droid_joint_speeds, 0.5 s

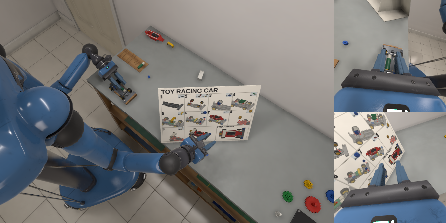R joints 62 1 129 42 -81 144, 419 -540 152, 86 -21 -46, -23 -97 1, 31. L joints -6 -1 117 59 -99 119, 409 -7 64, 0 -85 -53, -100 -3 6, 28. Torso joints 557. Base. Camera 113 -594 1002, 32 29 -90, 64 -76 -2

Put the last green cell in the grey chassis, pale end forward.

[0.00, -0.06, -0.26, 0.43, 0.57, -0.40, 0.67, 0.07, -0.35, 0.21, 0.18, 0.68, -0.15, 0.71, 0.000, 0.000, 0.000, 0.000]
